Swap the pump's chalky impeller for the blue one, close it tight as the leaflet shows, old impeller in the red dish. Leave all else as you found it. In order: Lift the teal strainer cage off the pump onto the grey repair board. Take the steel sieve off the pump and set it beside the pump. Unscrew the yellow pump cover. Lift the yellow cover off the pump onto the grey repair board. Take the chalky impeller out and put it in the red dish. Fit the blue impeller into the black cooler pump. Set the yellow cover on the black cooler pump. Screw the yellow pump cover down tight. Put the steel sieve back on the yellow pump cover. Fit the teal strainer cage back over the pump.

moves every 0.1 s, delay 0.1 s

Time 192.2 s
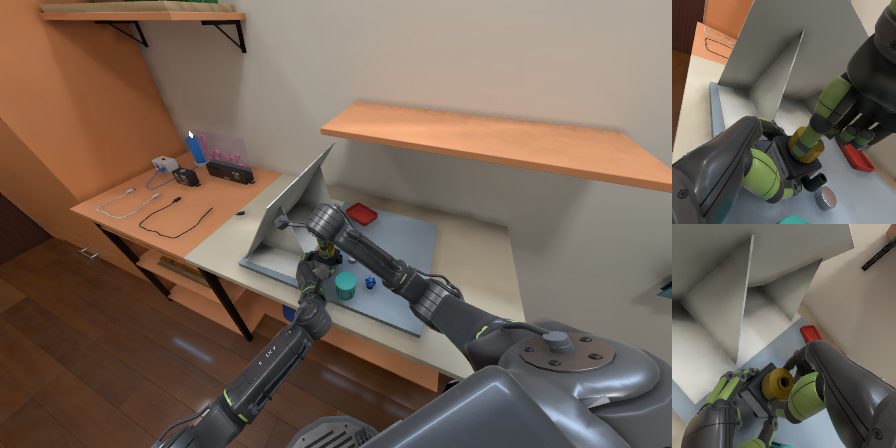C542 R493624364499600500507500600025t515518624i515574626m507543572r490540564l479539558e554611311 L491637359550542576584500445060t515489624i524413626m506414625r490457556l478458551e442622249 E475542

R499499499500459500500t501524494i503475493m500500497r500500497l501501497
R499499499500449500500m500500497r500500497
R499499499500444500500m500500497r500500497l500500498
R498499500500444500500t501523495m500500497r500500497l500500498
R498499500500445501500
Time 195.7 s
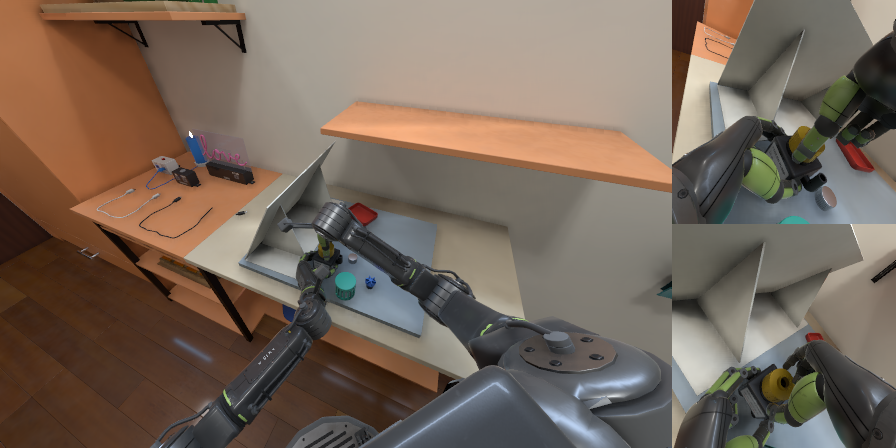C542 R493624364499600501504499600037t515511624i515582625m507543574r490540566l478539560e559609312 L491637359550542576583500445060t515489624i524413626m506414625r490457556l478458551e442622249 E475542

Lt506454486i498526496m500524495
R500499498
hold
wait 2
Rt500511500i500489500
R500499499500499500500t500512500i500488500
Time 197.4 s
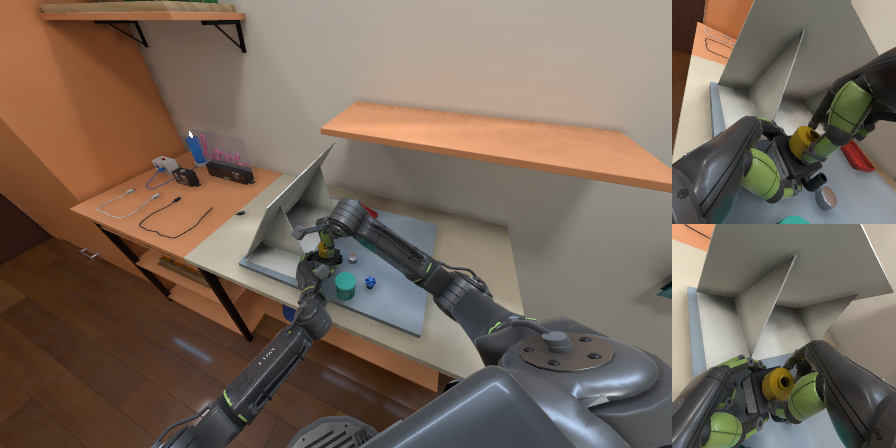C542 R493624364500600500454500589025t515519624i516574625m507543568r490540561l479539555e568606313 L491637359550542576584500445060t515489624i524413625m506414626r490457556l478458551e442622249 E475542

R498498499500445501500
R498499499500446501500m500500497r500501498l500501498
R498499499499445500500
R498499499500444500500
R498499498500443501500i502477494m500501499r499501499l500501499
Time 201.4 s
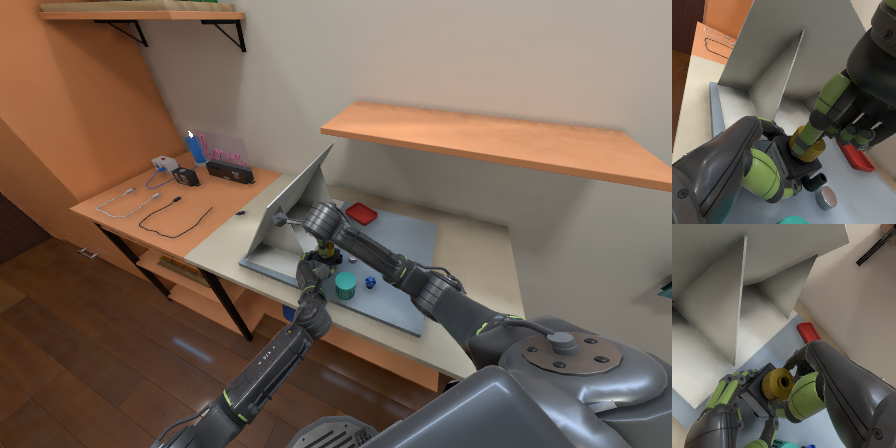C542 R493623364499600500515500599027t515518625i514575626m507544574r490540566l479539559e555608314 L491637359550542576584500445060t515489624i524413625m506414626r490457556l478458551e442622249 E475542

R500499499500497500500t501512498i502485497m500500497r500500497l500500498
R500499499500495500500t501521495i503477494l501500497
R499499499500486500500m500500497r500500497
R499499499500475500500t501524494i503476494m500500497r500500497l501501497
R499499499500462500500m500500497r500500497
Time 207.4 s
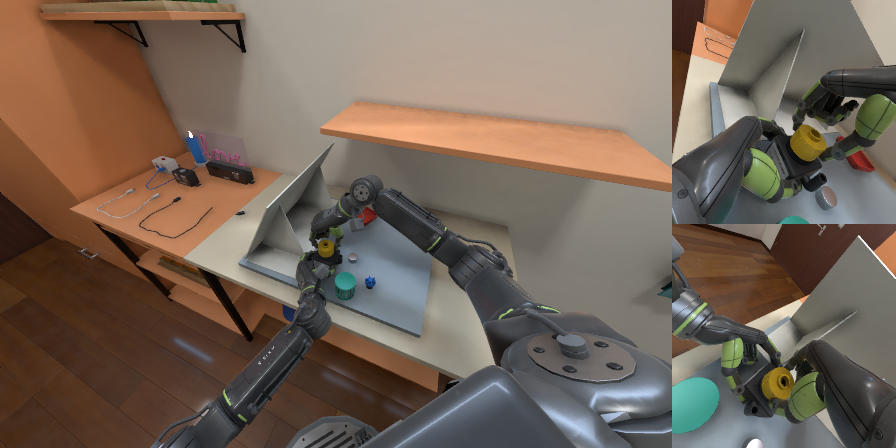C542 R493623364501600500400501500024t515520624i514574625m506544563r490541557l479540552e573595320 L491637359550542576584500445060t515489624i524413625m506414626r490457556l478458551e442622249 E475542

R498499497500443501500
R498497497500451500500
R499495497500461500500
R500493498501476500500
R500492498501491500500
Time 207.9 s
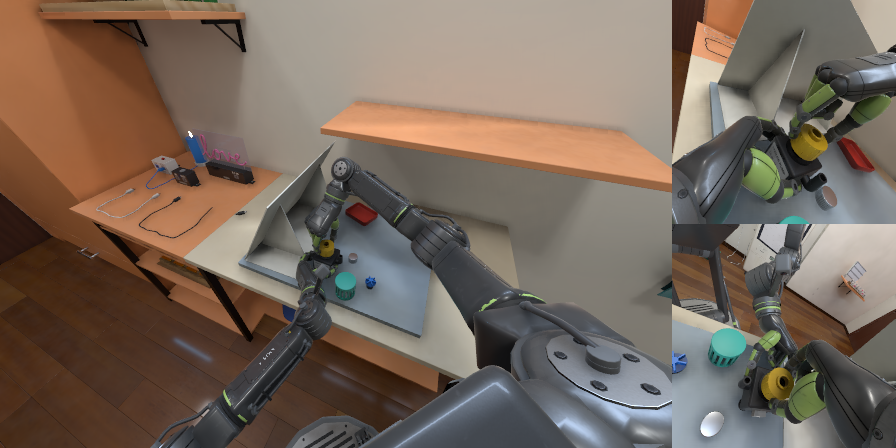C542 R492622363499600500436500423025t515519624i514573625m506545563r490542556l478541551e554585329 L491637359550542576584500445060t515489624i524413625m506414626r490457556l478458551e442622249 E475542

R500494499
hold
hold
R500498498500500500500
R500498498
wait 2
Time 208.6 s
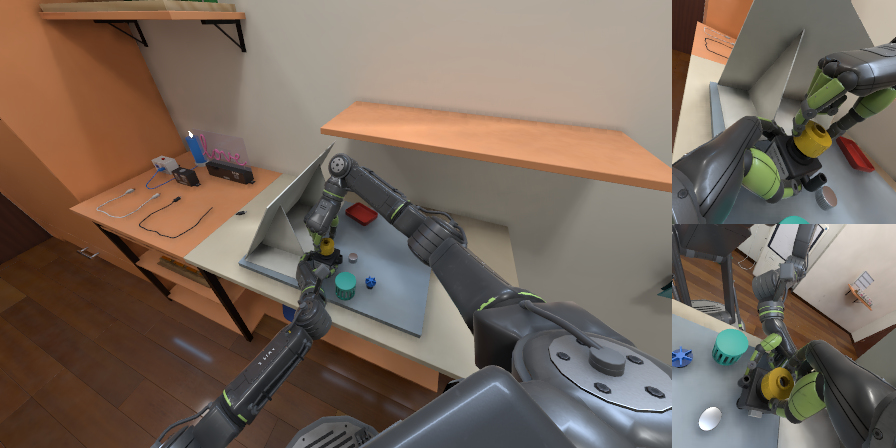C542 R492620364499600500439500420025t515519624i514573625m506545563r490542556l478541551e552584330 L491637359550542576584500445060t515489624i524413625m506414626r490457556l478458551e442622249 E475542

R499488499
R499475499e501487505
R500460498e505475509
R501449498t501524494i504477494r500501499e507464511
R500440499e504456511
R500438500500501500500e500458508
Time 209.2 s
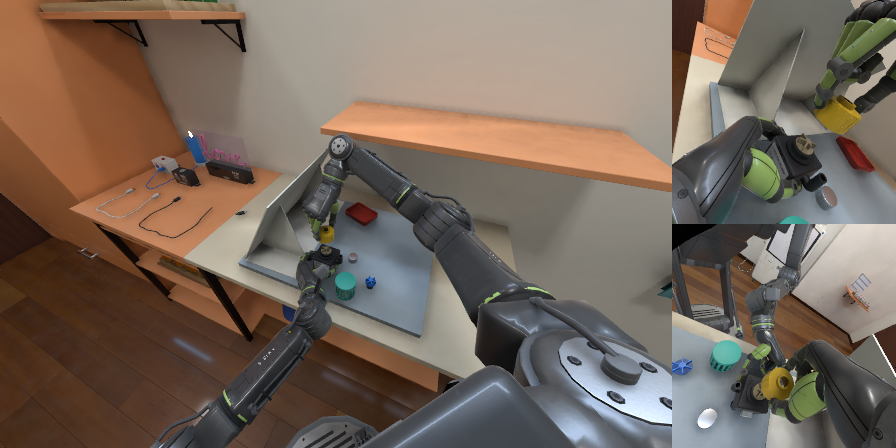C542 R492605363500600501439500420025t515519624i514573625m506545563r490542556l478541551e554574333 L491637359550542576584500445060t515489624i524413625m506414626r490457556l478458551e442622249 E475542

R504443506500507500500e500465505
R509454513500515500500 Lt506454486
R513470520500528500500
R515485525500540500500
R517497526500545500500
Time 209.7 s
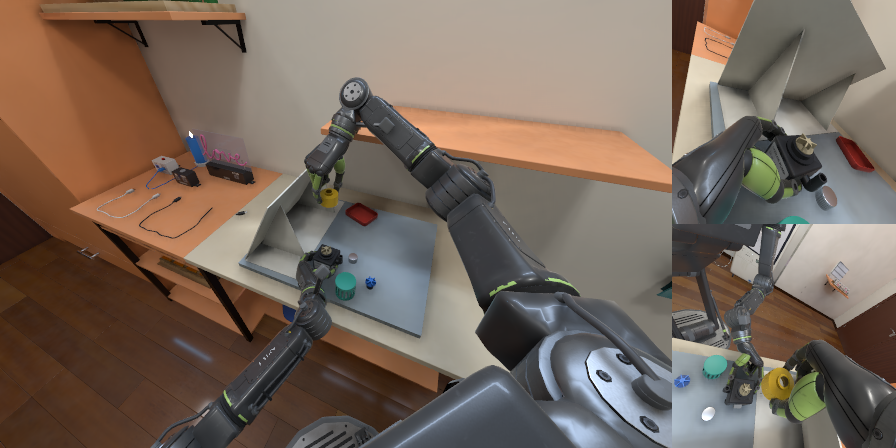C542 R496579369500600501422500437025t514519624i515573625m506545563r490543556l478541551e558558336 L491637359550542576584500445060t515489624i524413625m506414626r490457556l478458551e443622249 E475542

R517505526500544500500
R514518524500536500500
R511533519500525500500
R506548510501513500500
R502558502
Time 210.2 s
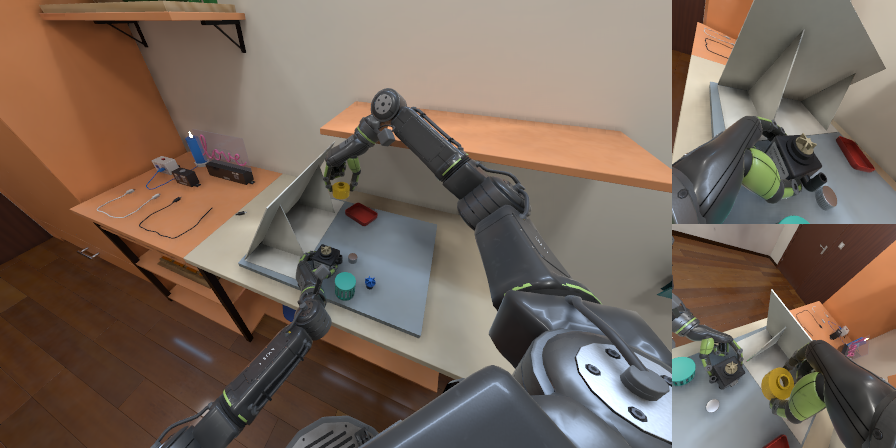C542 R504586383500600500400500502025t514519624i515573625m506545563r490543556l478541551e572564332 L491637359550542576584500445060t515489624i524413625m506414626r490457556l478458551e442622249 E475542

R500563499
R500499499t503523495
R499500499
hold
hold
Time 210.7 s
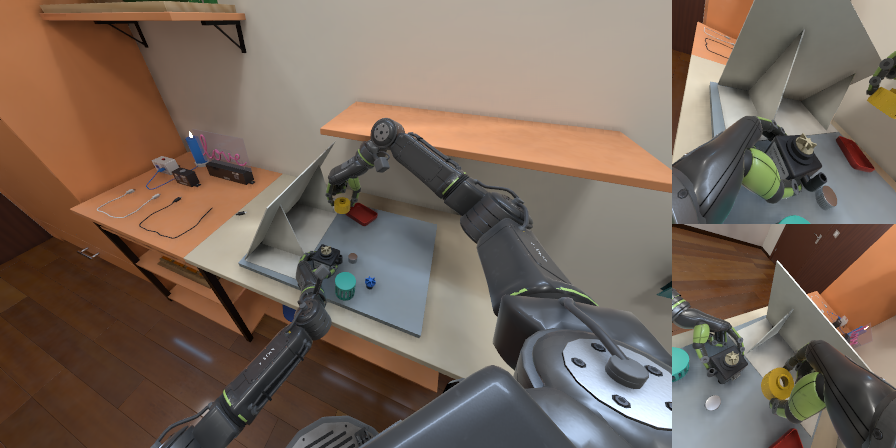C542 R504598385500600501400500506025t514519624i515573625m506545563r490543556l478541551e574569330 L491637359550542576584500445060t515489624i524413625m506414626r490457556l478458551e442622249 E475542

hold
R499498498500501500500
R498498497500504500500
R498499495500509500500
R497499492500515500500
R497503491500520500500
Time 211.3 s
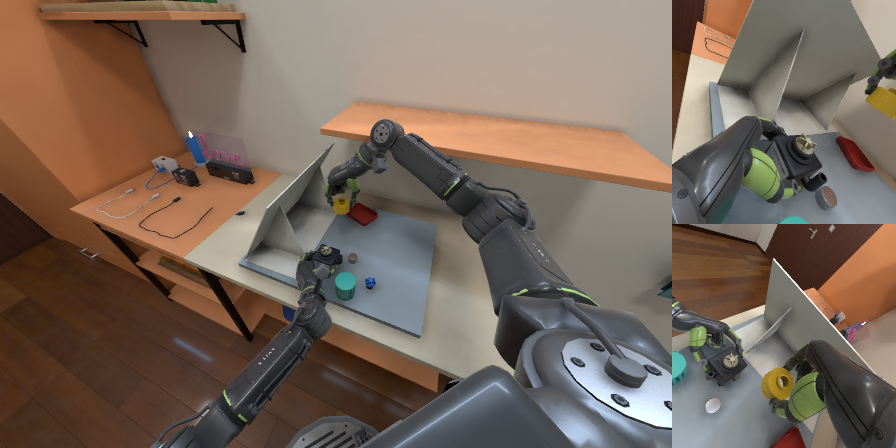C542 R504599384500600500401500513025t514519624i515573625m506545563r490543556l478541551e576570329 L491637359550542576583500445060t515489624i524413625m506414626r490457556l478458551e442622249 E475542

R498518495500523500500
R501535501500524500500
R502545504500520500500
R502550504500513500500
R500551502500507500500
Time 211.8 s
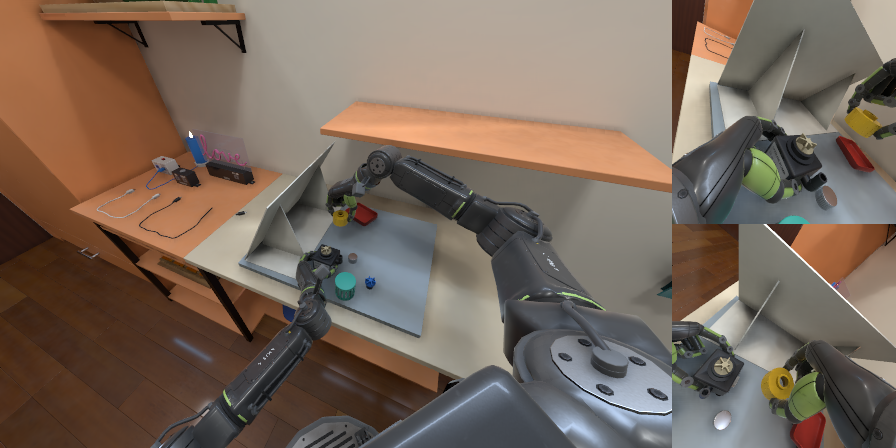C542 R504612383500600500413500550025t514519624i515573625m506545563r490543556l478541551e583575325 L491637359550542576584500445060t515489624i524413625m506414626r490457556l478458551e442622249 E475542

R500548501
R501540500e496512497
R501531500
R500519499
R500511498
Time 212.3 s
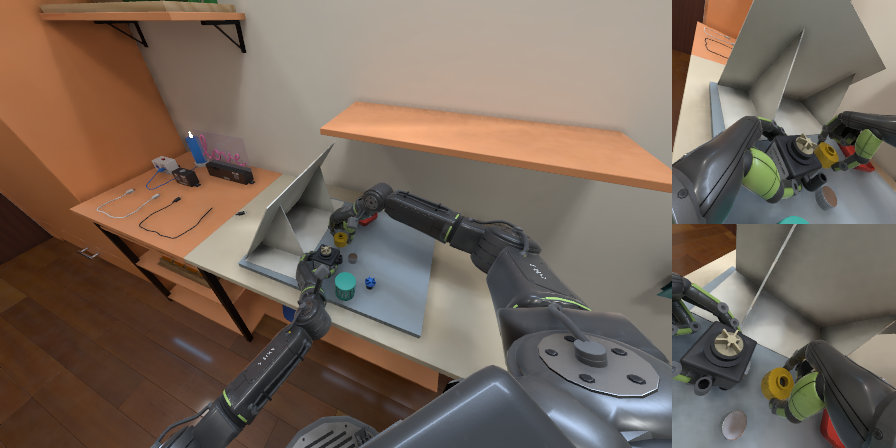C542 R504636385500600500417500555025t514519624i515573625m506545563r490543556l478541551e581583322 L491638359550542576584500445060t515489624i524413625m506414626r490457556l478458551e442622249 E475542

R500505499t501523494
R499504499
hold
hold
hold
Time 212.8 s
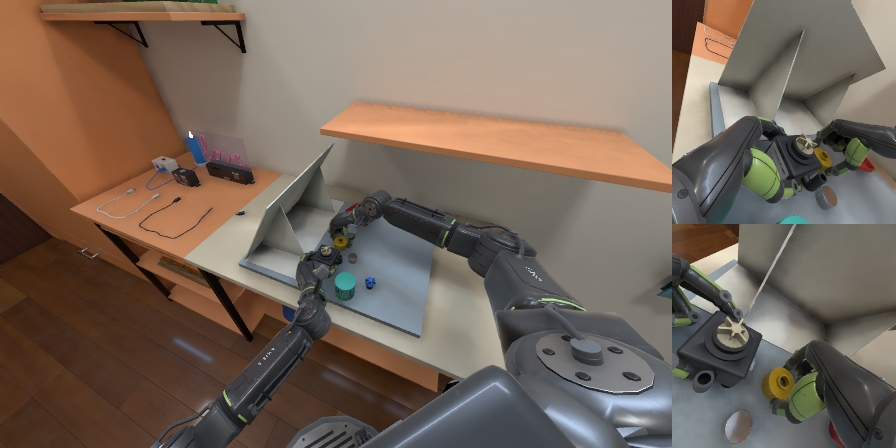C542 R504640385500600500417500555025t514519624i515573625m506545563r490543556l478541551e580585322 L491638359550542576584500445060t515489624i524413625m506414626r490457556l478458551e442622249 E475542

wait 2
R500500498t501512498i501488498
R500500498500502500500t501500500i500499500
Rt500498500i500502500
R500500498500502499500t500496500i500504500
R500500499500503499500t500491500i500510500m500499503r500499502l500499501
R499497499t501489500i500512500m500499506r500497503l501497503
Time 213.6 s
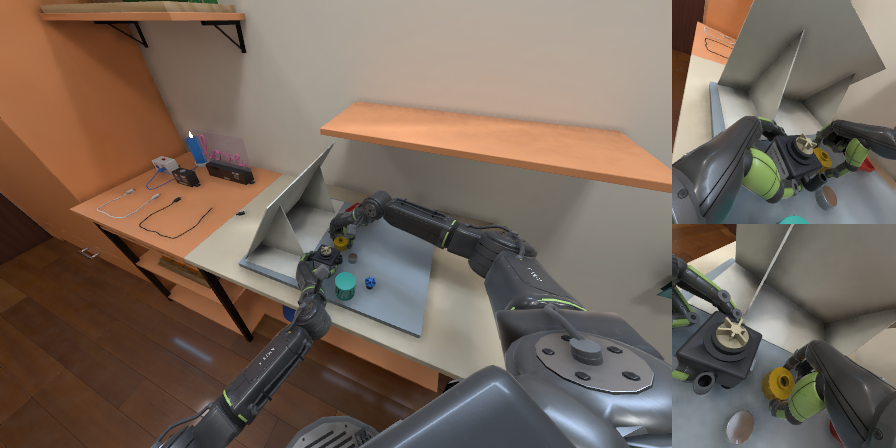C542 R504641385500600500418500557029t514517624i515576625m506545563r490543556l478541551e581585322 L491638359550542576584500445060t515489624i524413625m506414626r490457556l478458551e442622249 E475542

R499490499500501500500t501493500i500508500r500498506l501498505
R500482497m500500506r500499504l500499503
R498472491m500500505l500500502
R496466482i500499500m500499505r500500502l500500502
R493465468
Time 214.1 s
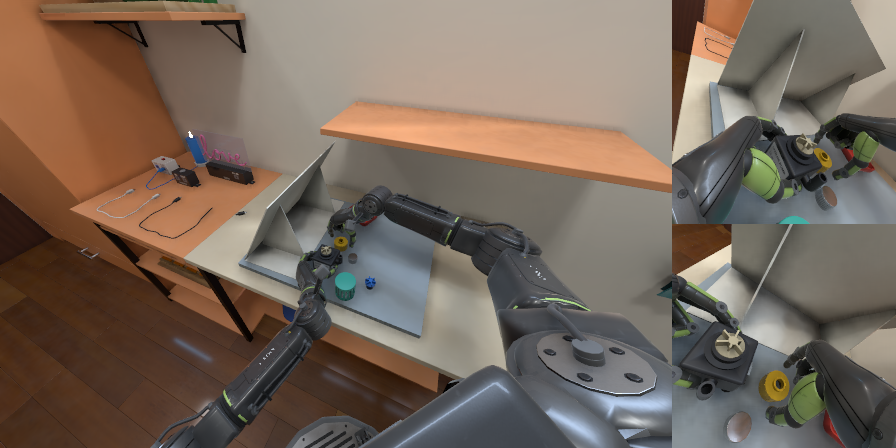C542 R504634383500600500419500559044t515507624i515587626m506544571r490540561l478539556e582583322 L491638359550542576584500445060t515489624i524413625m506414626r490457556l478458551e442622249 E475542

R492469458500502501500r500500502l501500502
R494478464498512507500r500500502l501500502
R497486476496523513500r500500502
R500492485495531517500r500500502
R501495490494534519500l500500501
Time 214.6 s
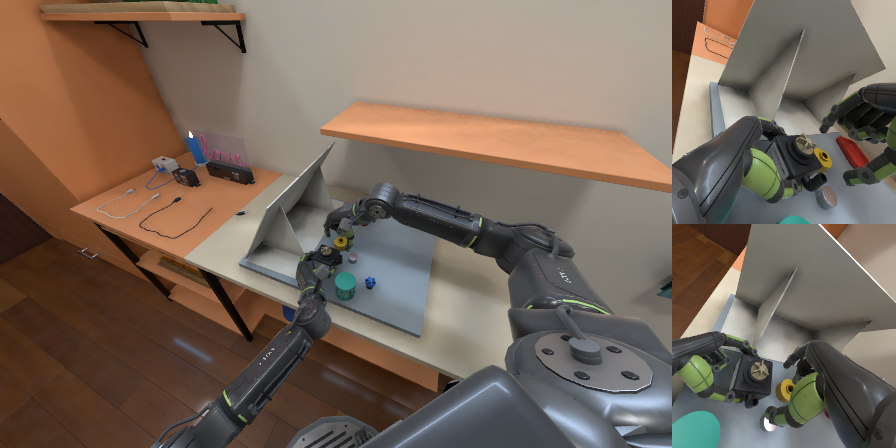C542 R501621367490600499431494573043t515507624i515586626m506543574r490540564l479539559e592580318 L491638359550542576583500445060t515489624i524413625m506414626r490457556l478458551e442622249 E475542

R501496491494536520500
R500496491494537521500
R500496490495536521500e501518488
R500496490495535520500e496521490
R499496491495531517500e490523493
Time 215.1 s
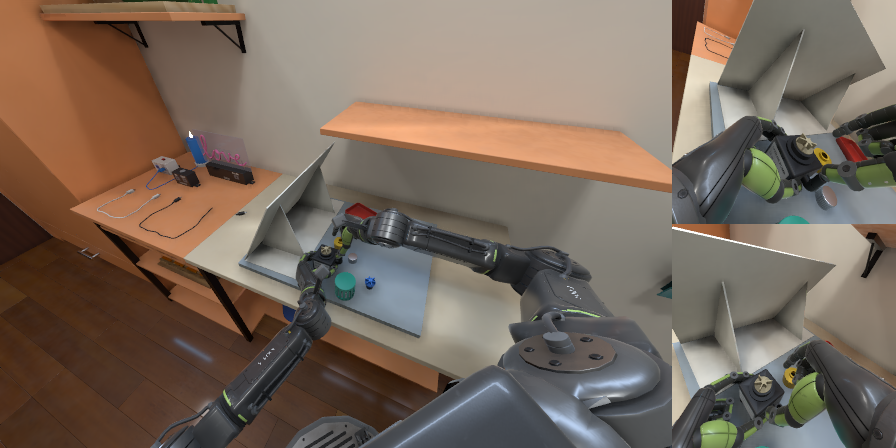C542 R501619363455589507494489599043t515507624i515586626m506543574r490540566l479539560e596587310 L491637359550542576583500445060t515489624i524413625m506414626r490457556l478458551e442622249 E475542

R499497493496527514500e487522495
R499498494497519510500
R499498495498512507500
R500498497499506503500
R499499498500502501500
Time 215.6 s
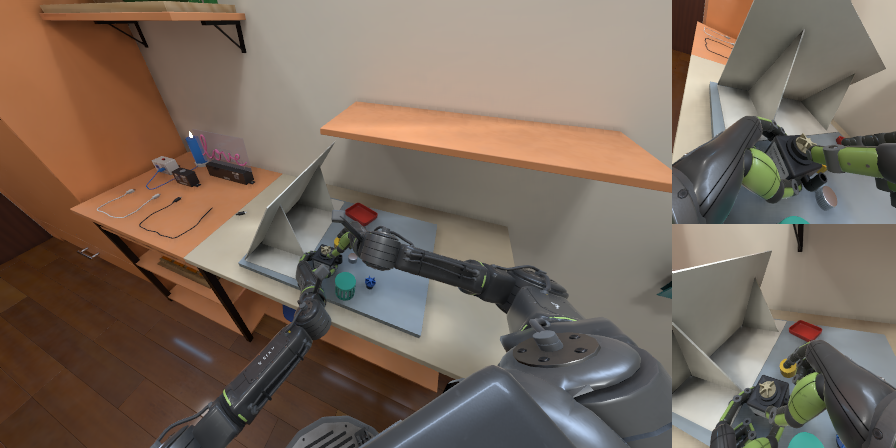C542 R500617361441577524538500592043t515507624i515586626m506543574r490540566l479539560e591597307 L491637359550542576584500445060t515489624i524413625m506414626r490457556l478458551e442622249 E475542

R499499499
hold
hold
R497503500t500505500i500496500
R493507502
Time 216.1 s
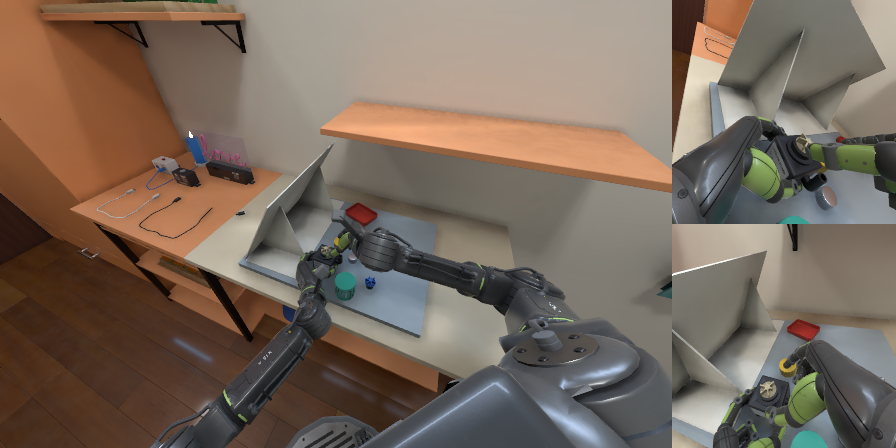C542 R500617361441577525540500592043t515507624i515586626m506543574r490540566l479539560e591598307 L491637359550542576584500445060t515489624i524413625m506414626r490457556l478458551e442622249 E475542

R490511503t500505500i500496500
R489512504t500504500i500495500
R490512504t500504500
R490510503501500499500i500495500
R493508501t500504500i500495500
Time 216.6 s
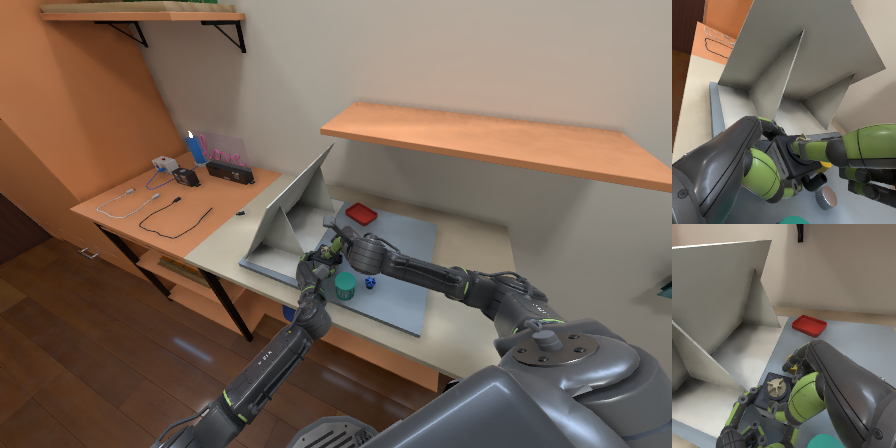C542 R495624363441577525540500592032t515514624i515578626m506543574r490540566l479539560e586602307 L491637359550542576584500445060t515489624i524413625m506414626r490457556l478458551e442622249 E475542

R495505500i500494500
Rt500504500i500494500
R499499499t500504500i500494500
Rt500504500i500494500
Rt500504500i500494500
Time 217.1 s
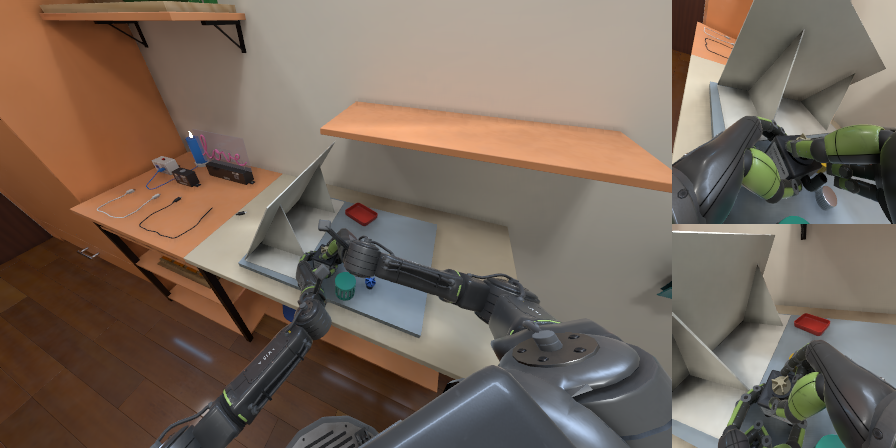C542 R493626364442577526540499592022t515520624i515570626m506543574r490540566l479539560e584604307 L491637359550542576584500445060t515489624i524413625m506414626r490457556l478458551e442622249 E475542

Rt500504500i500499499
Rt500504500i500500499
Rt500502500i500497499
Rt501504499i501491499m500500499l500500499
Rt501506498i501489498m500500497r500500497l501500497
hold
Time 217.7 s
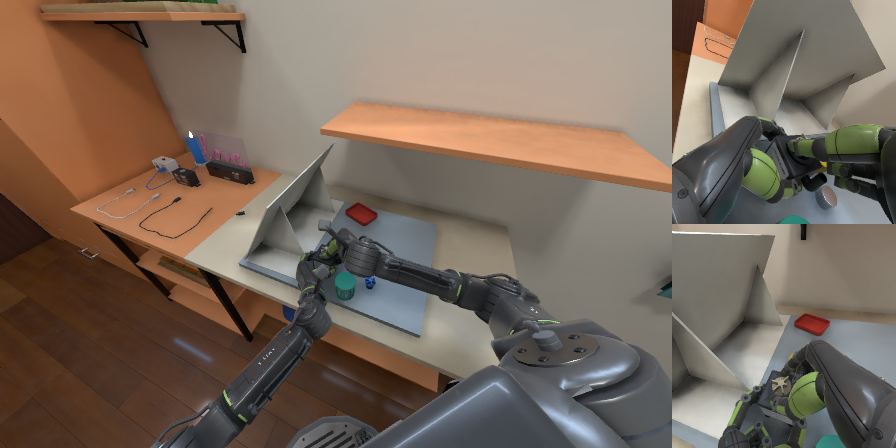C542 R493626364442577526540499592017t515524624i515567625m507543574r490540566l479539559e584604307 L491637359550542576583500445060t515489624i524413625m506414626r490457556l478458551e442622249 E475542

Rt500507499m500500497r500500497l501501497
R499495499m500500497r500500497l501500497
R499490499m500500497l500500498
R499483499m500500497r500500497l500500498
R500478500e501491508
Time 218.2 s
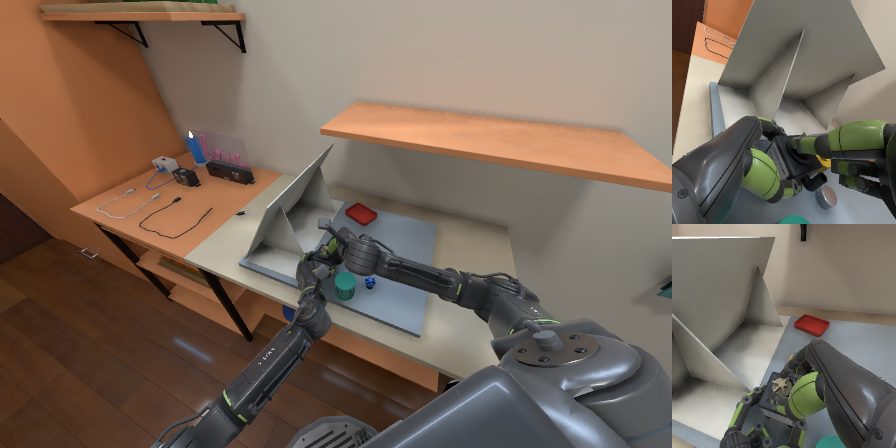C542 R493624364442577526540499592015t515524624i515565625m507543569r490540561l479539555e583603307 L491637359550542576583500445060t516489624i524413625m506414626r490457556l478458551e442622249 E475542

R504472507500499500500m500500497r500501498l500501498
R510472517500497500500
R518485533500496500500
R525501545500494500500m500501498r499501499l500501499
R528509550500494500500t501508498i501492498
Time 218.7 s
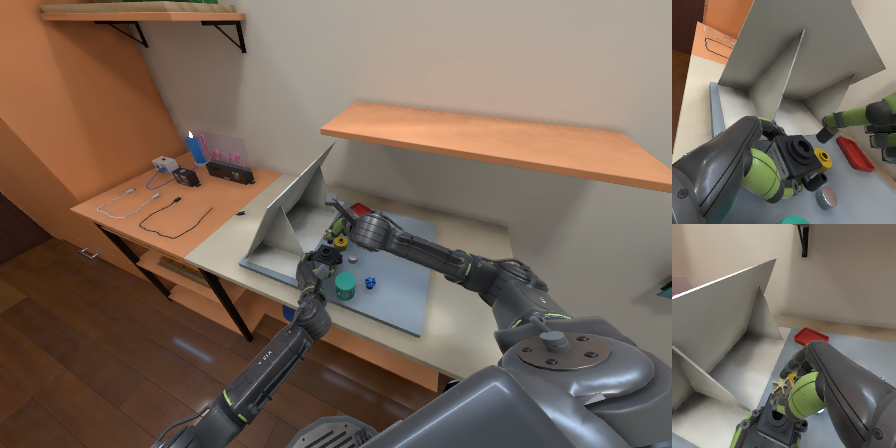C542 R498613372441577523536500593015t515524624i515565625m507543565r491541558l479540553e587596312 L491637359550542576584500445060t516489624i524413625m506414626r490457556l478458551e442622249 E475542

R528510551500494501500t501509498i502490498r499501498l500501499
R528510550501494501500t501511497i502489497l500501499e505486506
R528510550501494500500t501512497i502487496m500501499r500501499
R528510550501494500500t501514497i502485496r500501499
R528510550501494500500t501516496i502484495
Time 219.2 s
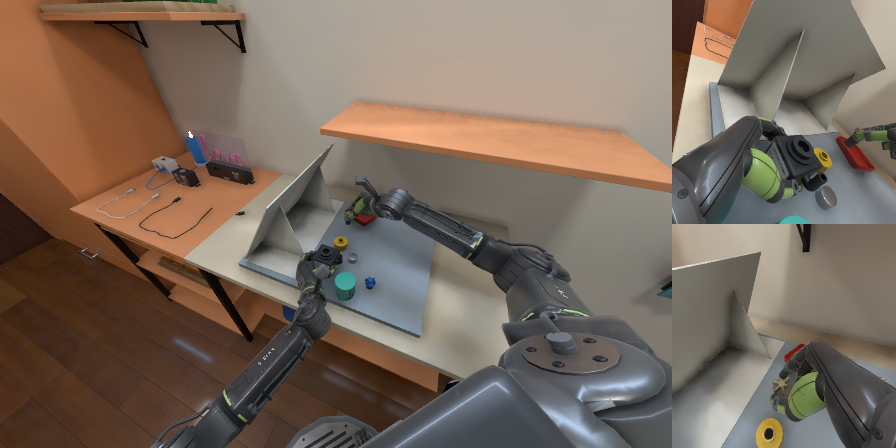C542 R512619399438577516525500597015t515525624i516564625m507545563r490542556l478542551e591589314 L491637359550542576583500445060t516489624i524413625m506414626r490457556l478458551e442622249 E475542

R526510546501494499500
R522510539500495499500
R515510527500497500500t502516496
R508510515501498500500 Lt504454486i498526496
R503507506
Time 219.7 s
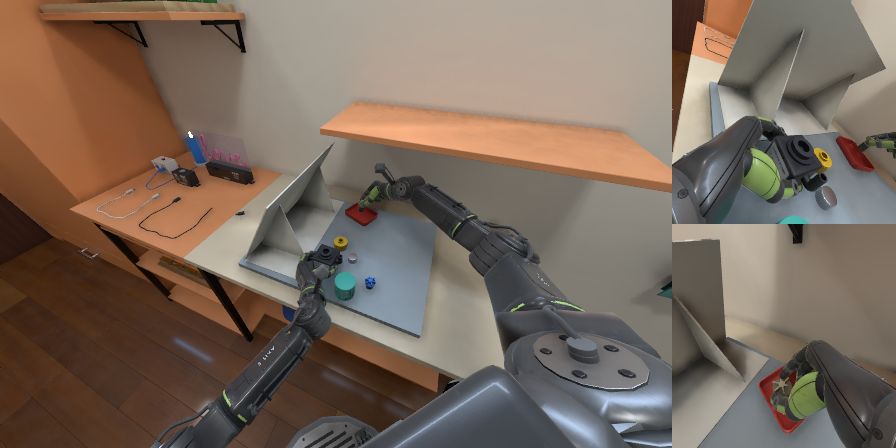C542 R525625422436577509515501599015t515525624i515564625m507545563r490543556l478542551e580586322 L491637359550542576584500445060t516489624i524413625m506414626r490457556l478458551e442622249 E475542

Rt501513497i502487496
Rt501508499i501492498
Rt501506499i501494498
hold
Rm500499501
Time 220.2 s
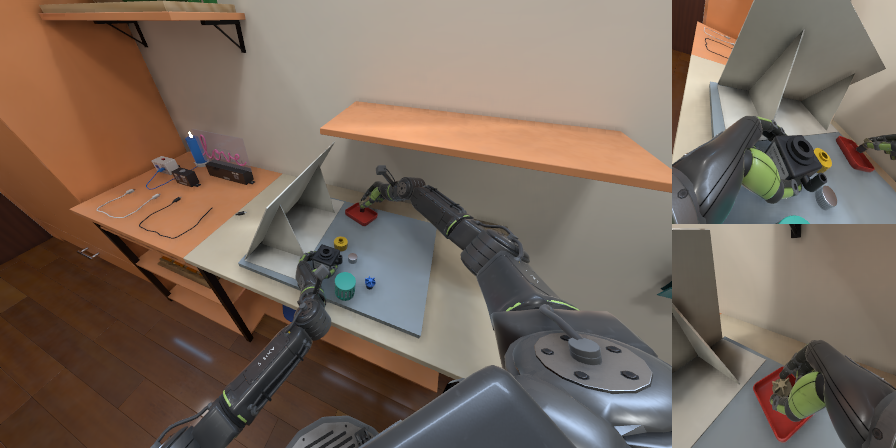C542 R526627424437577509514500599016t515524624i515564625m507545563r490543556l478542551e578586323 L491637359550542576584500445060t515489624i524413625m506414626r490457556l478458551e442622249 E475542

hold
hold
R499505498
R500512498
R500513498
R500509498
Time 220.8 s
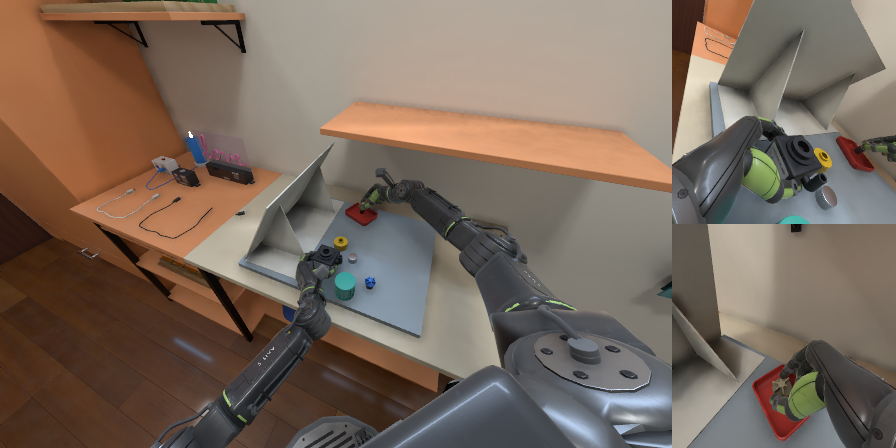C542 R526630424437577509514500599015t515524624i515564625m507544563r490543556l478542551e577587322 L491637359550542576584500445060t515489624i524414625m506414626r490457556l478458551e442622249 E475542

R499505498
R499503499
R499501499
hold
hold
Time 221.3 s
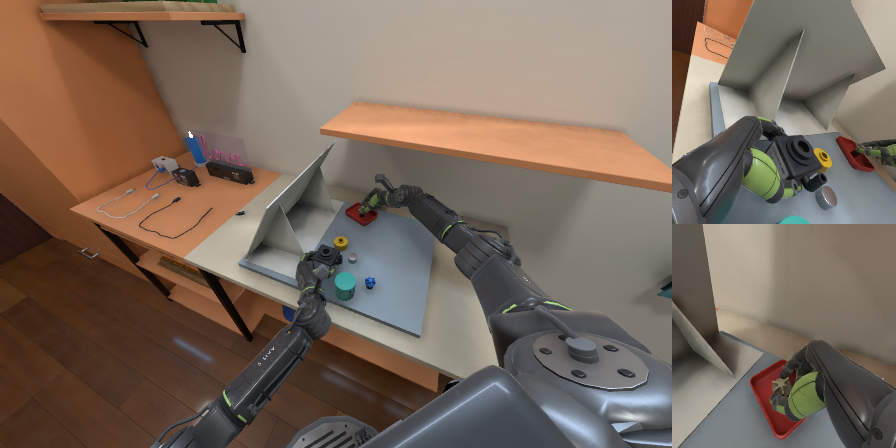C542 R526634424436577509514500599015t516524624i515564625m507544563r490543556l478542551e575589322 L491637359550542576584500445060t515489624i524413625m506414626r490457556l478458551e442622249 E475542

R500499498500499500500t500504499i501497499
R500499498500498500500t499500500i500499500
R500499499500498500500t500498500i500502500
R499498499500498500500t500496500i500504500
R499498498500498500500t500490500i500513500m500499503r500499502l500499501
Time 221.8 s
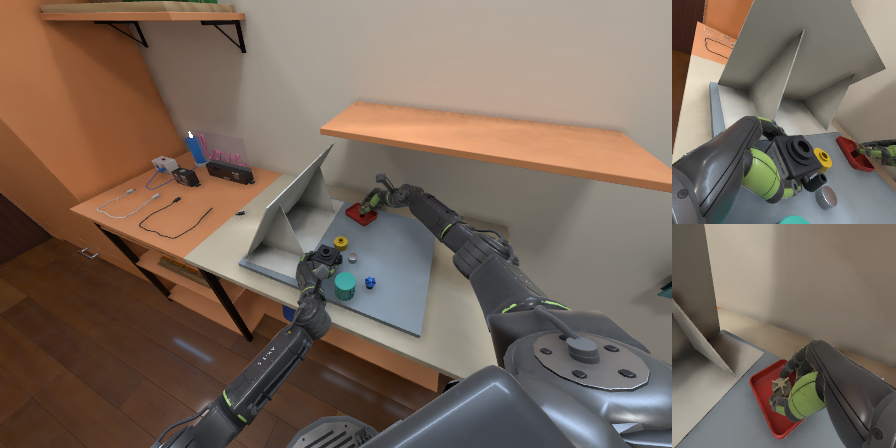C542 R526634424436577508512500599018t516522624i515566625m507544564r490543556l478542551e575589323 L491637359550542576584500445060t515489624i524413625m506414626r490457556l478458551e442622249 E475542

R500497498500498500500t500486500i500518500m500500506r500497503l501497503
R502490498t500489500m500500506r500498506l500499504
R504481495i500507500m499500506r500499504l500499503
R507477482501499500500m499500505l500501504
R508480466500497500500r500500502
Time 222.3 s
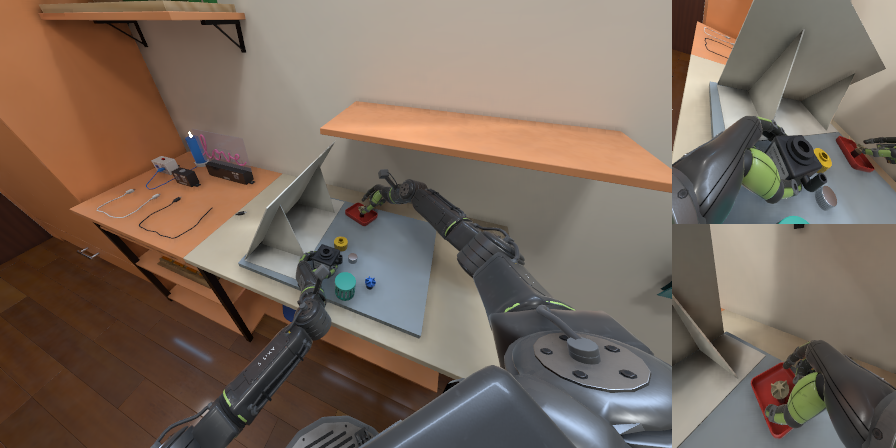C542 R527629423436577506509500600041t516509624i515584625m506544571r490540562l478540555e576587322 L491637359550542576583500445060t515489624i524414625m506414626r490457556l478458551e442622249 E475542

R507488451500496500500m500500502r500500502e549492473
R503497441500495500500t499501500r500500502l501500501e550487469
R501502435499495500500r500500502
R501502435499495500500r500500502l500499501 L499499499
R502502436500495500500r500500502
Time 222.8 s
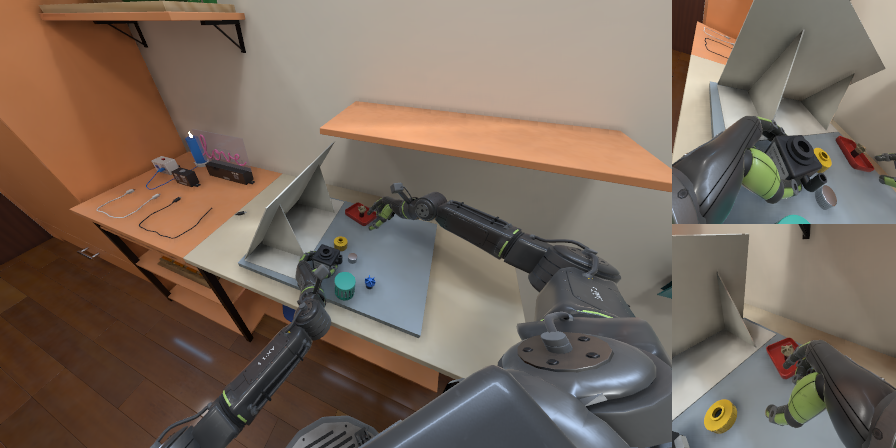C542 R530626394436577502502500600040t515509624i515585625m506544574r490540564l479540558e601582308 L491637359550542576583500445060t515489624i524413625m506414626r490457556l478458551e441622249 E475542

R502503437500495501500l500499501
R501503440499495501500
R501502444499495500500l501500501
R500501451500495500500
R500501460500496501500
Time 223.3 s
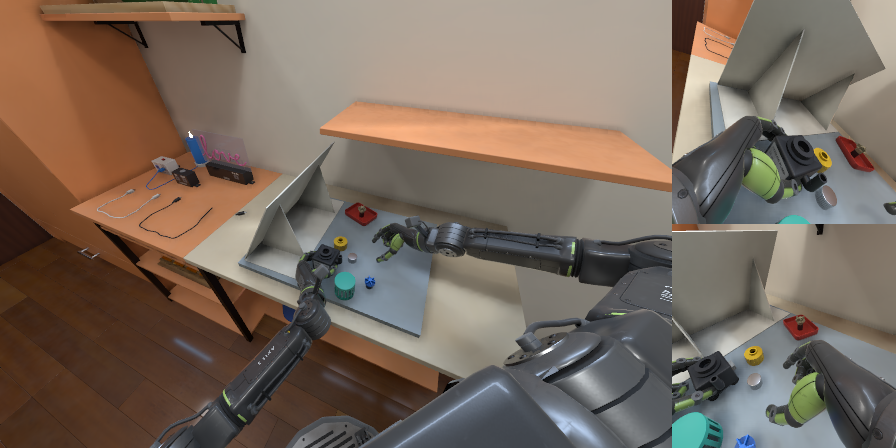C542 R532628364437577497494499600040t515509624i515584625m506544574r490540566l479539559e616564296 L490637359550542576583500445060t515489624i524414625m506414626r490457556l478458551e441622249 E475542

R500501467499497501500
R500500470499497500500
R501500472
R501499476500498501500
R500499486
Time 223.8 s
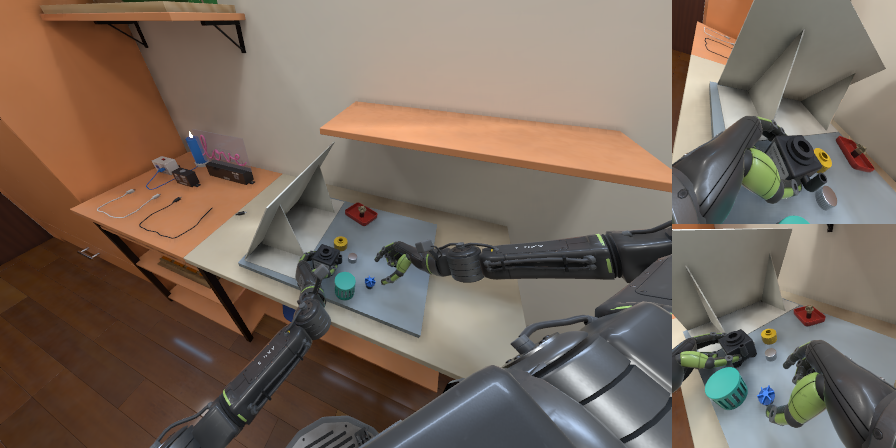C542 R532629347437577493489500599040t515509624i515584625m506544574r490540566l479539560e618550294 L491637359550542576583500445060t515489624i524414625m506414626r490457556l478458551e442622249 E475542

R499499495
R499499499
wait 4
R499499500
R499500500
hold
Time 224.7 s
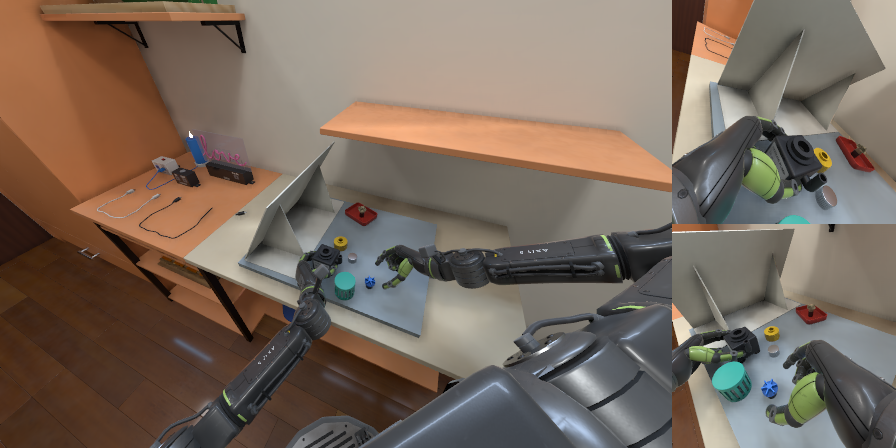C542 R532629345436577493488500599040t515509624i515584625m506544574r490540566l479539560e618549293 L491637359550542576583500445060t515489624i524414625m506414626r490457556l478458551e441622249 E475542

hold
hold
R495502499t500505500i500494500
R492507499
R490511500i500494500
R489512500t500504500i500495500
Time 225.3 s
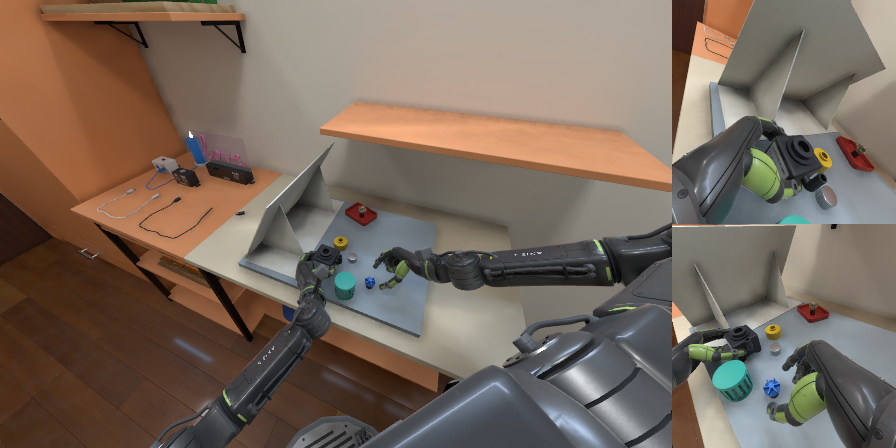C542 R530632345436577493488500599034t515513624i515579625m506544574r490540566l479539560e618552294 L491637359550542576583500445060t515489624i524414625m506414626r490457556l478458551e442622249 E475542

R490512500500501499500i500495500
R491510499t500504500
R492507499500500500500t500504500i499496500
R494505499t500504500i499496500
Rt500504500i500496500
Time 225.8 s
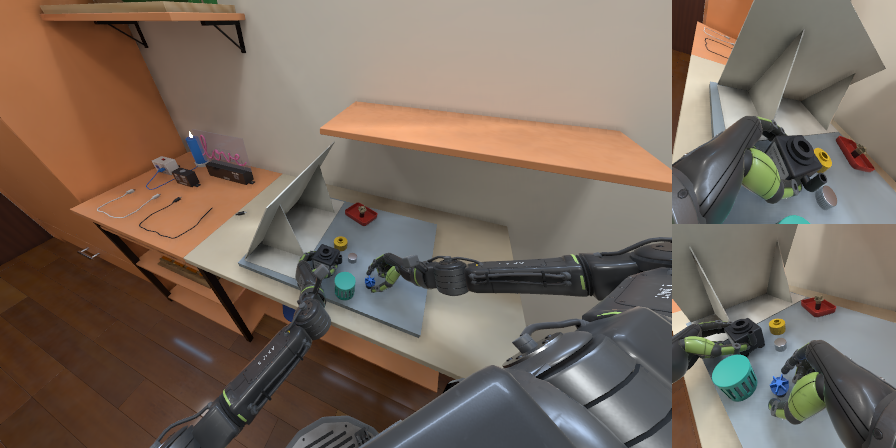C542 R526638345436577493489500599025t515518624i515573625m506544574r490540566l479539560e617563294 L491637359550542576583500445060t515489624i524414625m506414626r490457556l478458551e442622249 E475542

Rt500504500i500495500
Rt500504500
Rt500504500i500496500
Rt500504500i500495500
Rt500510500i500495500
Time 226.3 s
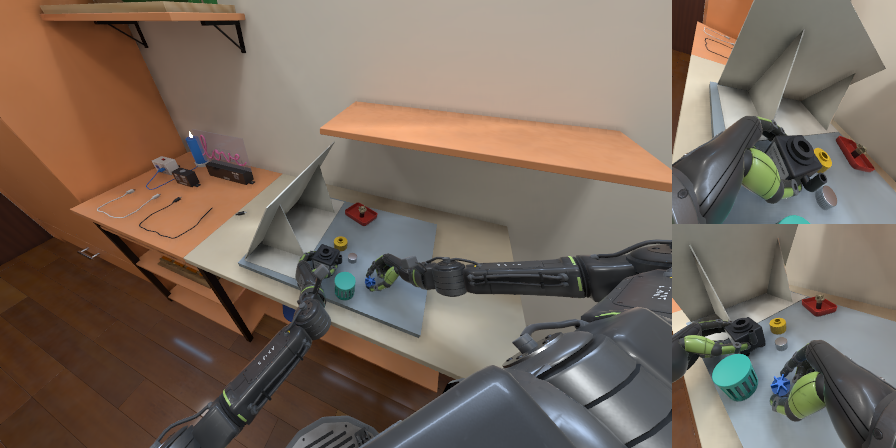C542 R525638345436577493489500599017t515524624i515568625m506544574r490540566l479539560e617564294 L491637359550542576583500445060t515489624i524414625m506414626r490457556l478458551e442622249 E475542

Rt500503499
Rt501509498i502490497m500500497r500500497l500500498
Rt501514495i503483494
R499497500t501516496m500500497r500500497l501500497
R499489500t501518495i502483495m500500497r500500497
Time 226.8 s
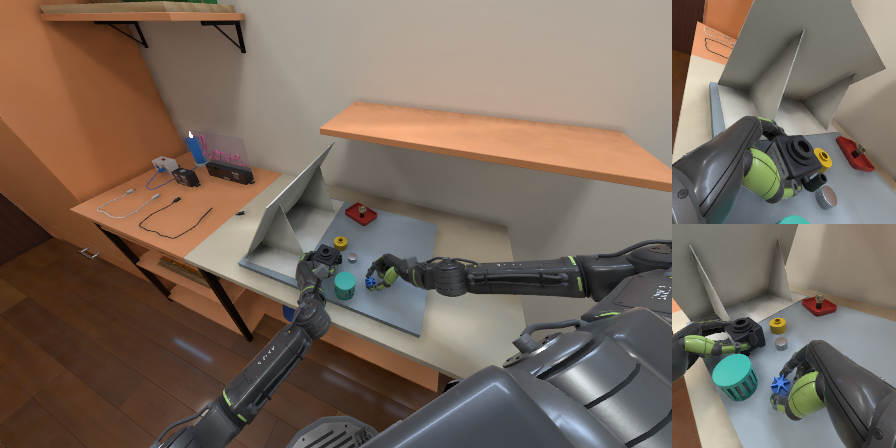C542 R525638345436577493489500599014t515525624i516565625m506544571r490540564l479539558e617564294 L491637359550542576583500445060t515489624i524414625m506414626r490457556l478458551e442622249 E475542

R499478499m500500497r500500497l501501498
R497465501t502518495m500500497r500500497l500500498
R491456504500501500500m500500497r500500497l500500498
R479455511500508500500
R467462517500516500500t502517496m500500497r500501497l500501498
